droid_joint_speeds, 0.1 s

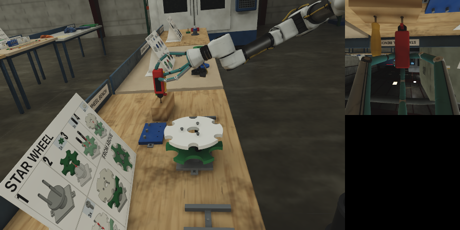R joints 11 72 -36 110 -10 -30 24, 672 -427 210, 93 -1 -37, 19 87 46, 44, tips 0 -29 201, 25 14 198, -23 14 197. Torso joints 475. Base. Camera 428 548 515, 18 -87 -45, -98 -16 -9

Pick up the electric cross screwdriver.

[0.26, 0.24, -0.07, 0.25, 0.43, -0.15, -0.17, 0.84, 0.000, 0.000, 0.000, 0.000, 0.000, 0.000, 0.000, 0.000, 0.000, 0.000, 0.000, 0.000, 0.00]
